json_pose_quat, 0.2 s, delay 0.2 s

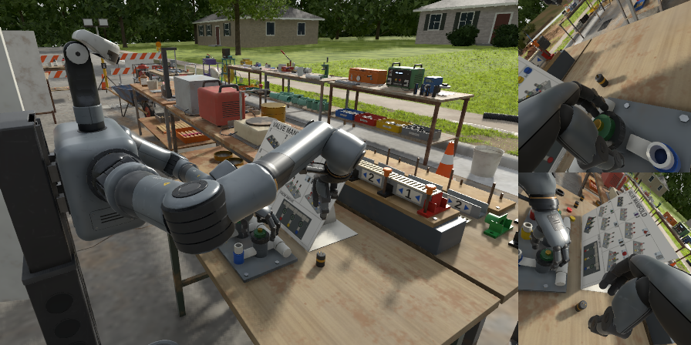R 520 -361 249, -1 0 -100, 54 84 0, 46, tips 17 16 124, 26 78 125, 6 78 125, -13 40 67. L 444 -172 86, -1 0 -100, -77 64 0, 69, tips 17 -4 124, 27 -90 124, 6 -89 125, -13 -40 66. Base. Camera -14 -903 665, 49 78 -39, 85 -53 0
{"right": {"position": [0.520, -0.361, 0.249], "rotation": [0.003, -0.280, -0.960, 0.000], "gripper": 0.046, "thumb": [0.017, 0.016, 0.124], "index": [0.026, 0.078, 0.125], "middle": [0.006, 0.078, 0.125], "ring": [-0.013, 0.040, 0.067]}, "left": {"position": [0.444, -0.172, 0.086], "rotation": [0.004, 0.423, -0.906, -0.001], "gripper": 0.069, "thumb": [0.017, -0.004, 0.124], "index": [0.027, -0.090, 0.124], "middle": [0.006, -0.089, 0.125], "ring": [-0.013, -0.040, 0.066]}, "base": [0.000, 0.000, 0.000]}

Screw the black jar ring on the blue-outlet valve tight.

{"right": {"index": [0.027, 0.078, 0.125], "ring": [-0.013, 0.040, 0.066]}, "left": {"position": [0.445, -0.175, 0.086], "rotation": [0.002, 0.742, -0.670, -0.003], "thumb": [0.017, -0.003, 0.124], "index": [0.028, -0.090, 0.124], "middle": [0.006, -0.090, 0.125]}}
